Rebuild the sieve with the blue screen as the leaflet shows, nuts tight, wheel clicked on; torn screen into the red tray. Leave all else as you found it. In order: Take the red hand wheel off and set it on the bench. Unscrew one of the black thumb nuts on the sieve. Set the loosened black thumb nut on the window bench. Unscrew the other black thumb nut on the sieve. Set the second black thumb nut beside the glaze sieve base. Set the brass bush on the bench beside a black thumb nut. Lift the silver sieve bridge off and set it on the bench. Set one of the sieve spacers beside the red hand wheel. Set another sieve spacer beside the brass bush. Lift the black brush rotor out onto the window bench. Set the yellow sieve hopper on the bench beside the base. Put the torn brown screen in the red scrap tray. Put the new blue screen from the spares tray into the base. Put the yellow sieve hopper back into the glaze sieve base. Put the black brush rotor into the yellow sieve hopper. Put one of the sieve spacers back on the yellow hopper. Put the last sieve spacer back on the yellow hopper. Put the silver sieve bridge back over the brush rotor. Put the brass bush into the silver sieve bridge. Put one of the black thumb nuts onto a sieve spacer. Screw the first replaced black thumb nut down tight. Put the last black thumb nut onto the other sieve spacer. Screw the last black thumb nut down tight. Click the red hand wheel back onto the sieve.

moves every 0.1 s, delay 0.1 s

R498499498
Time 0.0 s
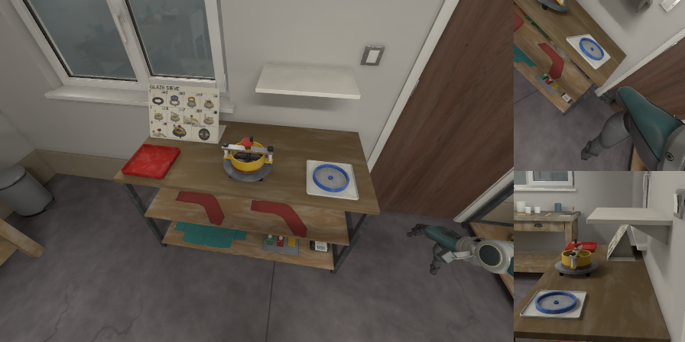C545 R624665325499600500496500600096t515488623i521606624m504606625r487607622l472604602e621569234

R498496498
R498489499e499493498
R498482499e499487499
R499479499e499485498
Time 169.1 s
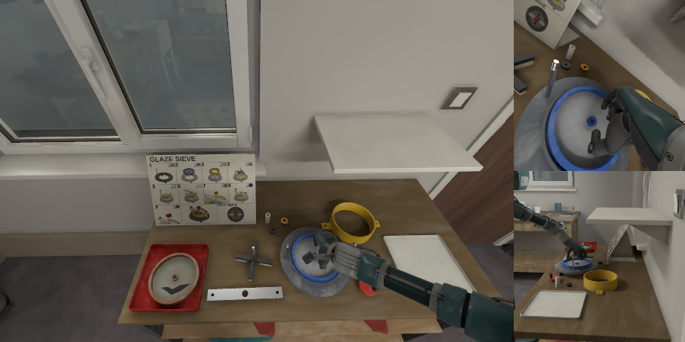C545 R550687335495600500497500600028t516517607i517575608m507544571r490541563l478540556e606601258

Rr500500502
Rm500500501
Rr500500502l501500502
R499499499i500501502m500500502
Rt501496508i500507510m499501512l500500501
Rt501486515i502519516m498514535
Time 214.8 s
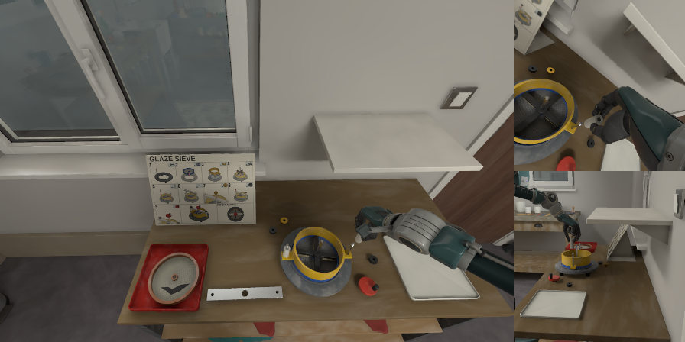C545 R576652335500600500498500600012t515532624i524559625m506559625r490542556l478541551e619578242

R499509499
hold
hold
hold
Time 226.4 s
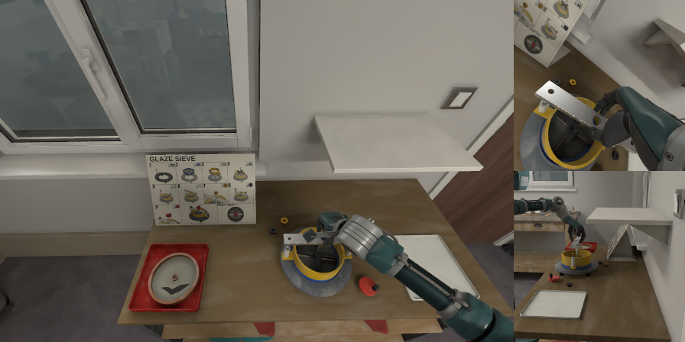C545 R549659335501600500499500600028t515524624i524567626m506568625r490542556l478542551e604608248

R498516497
R500506499
R499501499
hold
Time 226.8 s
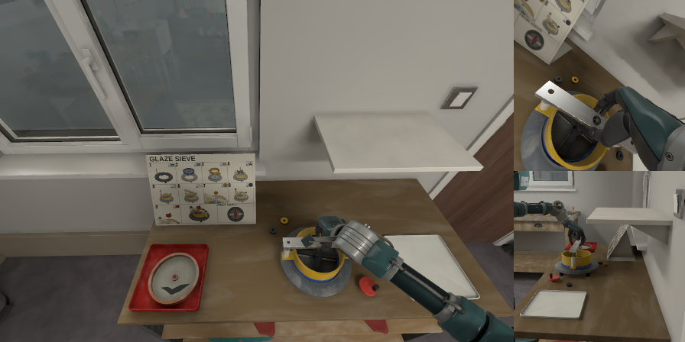C545 R549665335501600500499500600028t515524624i524567626m506568625r490542556l478542551e603609247

hold
R499500500
R499501500
R499503500
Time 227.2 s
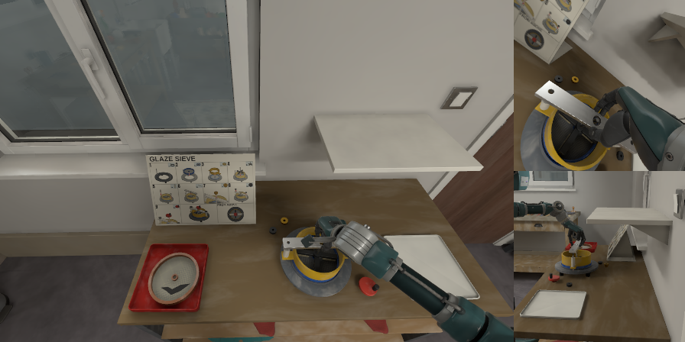C545 R549666335501600500499500600028t515524624i524567626m506568625r490542556l478542551e603610247

R499504499
R499505499
R499505499
R499504499
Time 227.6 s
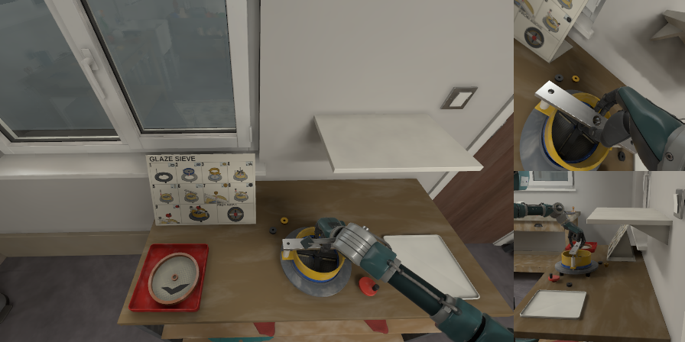C545 R549667335501600500499500600028t515524624i524567626m506568625r490542556l478542551e602610247

hold
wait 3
R499499499
R499501499
R499503499
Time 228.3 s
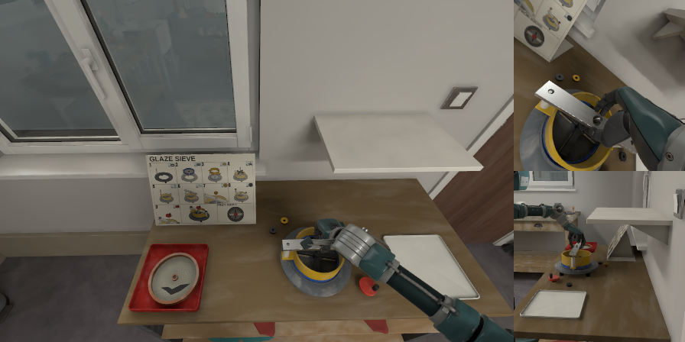C545 R549669335501600500499500600028t515524624i524567626m506568625r490542556l478542551e602611246

R499504498
R499505499
R499505499
R499505499
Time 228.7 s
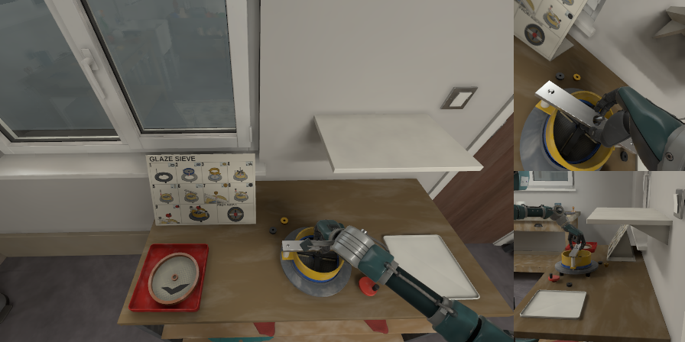C545 R549671335501600500499500600028t515524624i524567626m506568625r490542556l478542551e601612246

R499505499
R499505499
R499504499t501525492r499501500
hold
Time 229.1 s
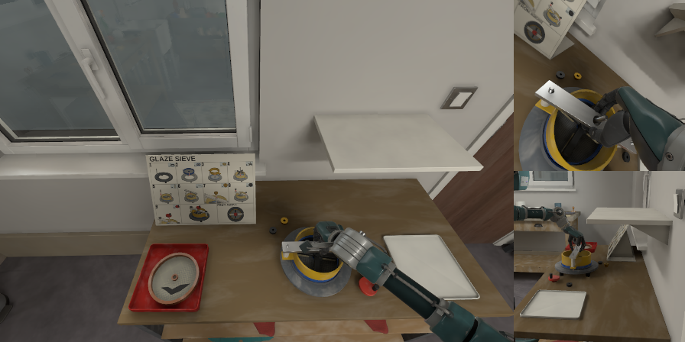C545 R549673335501600500499500600028t515524624i524567626m506568625r490542556l478542551e600613246

R499499499
hold
hold
hold
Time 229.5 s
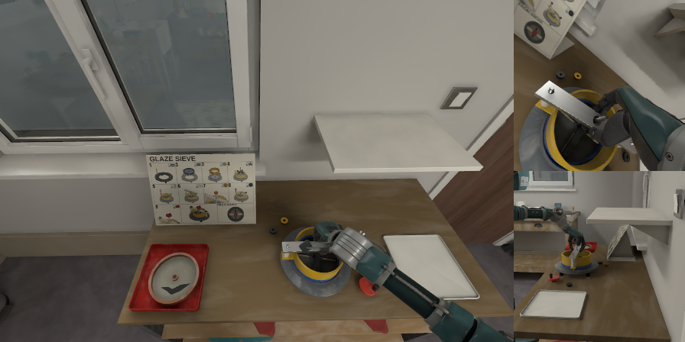C545 R549673335501600500499500600028t515524624i523567626m506568625r490543556l478542551e600613246

hold
hold
Rt501519495i499489497m500491497
R499499498t500507499i500496499m500497499
R499498498t500499500i500501500m500501500
